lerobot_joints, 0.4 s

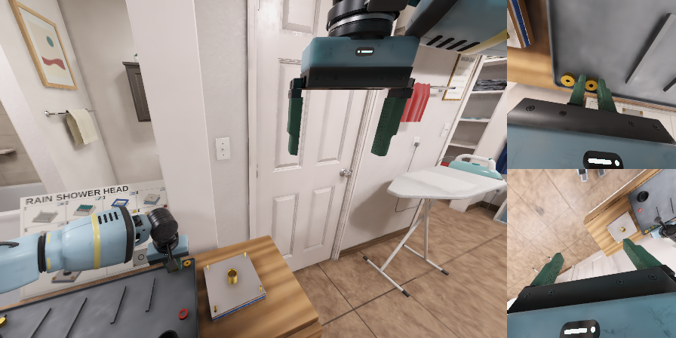R joints 155 21 -87 76 -52 115 -115, 419 -106 487, 0 0 -100, 0 100 0, 110. L joints 107 42 -101 83 80 -72 66, 587 286 21, 14 6 -99, -37 93 0, 21. Torso joints 450. Base. Camera 181 3 543, 93 3 -36, 3 -100 0
{"right_j1.pos": 154.6, "right_j2.pos": 20.8, "right_j3.pos": -87.2, "right_j4.pos": 76.1, "right_j5.pos": -52.3, "right_j6.pos": 114.9, "right_j7.pos": -115.0, "right_grip.pos": 100, "left_j1.pos": 107.5, "left_j2.pos": 41.7, "left_j3.pos": -101.4, "left_j4.pos": 83.4, "left_j5.pos": 80.1, "left_j6.pos": -72.2, "left_j7.pos": 66.1, "left_grip.pos": 19, "t1.pos": 450.1, "forward.pos": 0.0, "left.pos": 0.0, "turn_left.pos": 0.0}

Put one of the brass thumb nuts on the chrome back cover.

{"right_j1.pos": 154.7, "right_j2.pos": 20.8, "right_j3.pos": -87.1, "right_j4.pos": 76.0, "right_j5.pos": -52.3, "right_j6.pos": 115.0, "right_j7.pos": -115.0, "right_grip.pos": 100, "left_j1.pos": 112.3, "left_j2.pos": 39.9, "left_j3.pos": -99.0, "left_j4.pos": 85.9, "left_j5.pos": 83.1, "left_j6.pos": -78.5, "left_j7.pos": 69.6, "left_grip.pos": 0, "t1.pos": 449.4, "forward.pos": 0.0, "left.pos": 0.0, "turn_left.pos": 0.0}
